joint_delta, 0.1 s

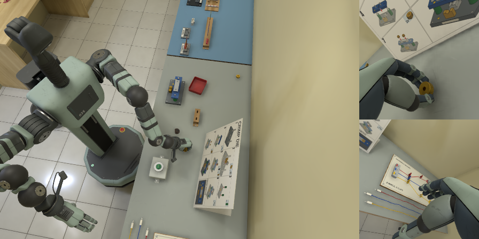R joints 164 57 43 105 71 -14 -47, 479 -344 386, 0 0 -100, 100 0 0, 81, tips 13 -10 103, 18 89 104, 3 90 105, -11 90 102. L joints 104 -15 13 73 45 -12 55, 581 165 26, 0 0 -100, -57 -82 0, 18, tips 12 -21 105, 21 -51 106, 5 -52 105, -8 -34 53. Torso joints 755. Base. Camera 800 -204 1241, -26 37 -89, 83 55 -1

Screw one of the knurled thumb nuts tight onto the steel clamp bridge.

R500500500500500500501500 L514534531518586424612485t502489497i498507498m500503499r500500498 B500500500
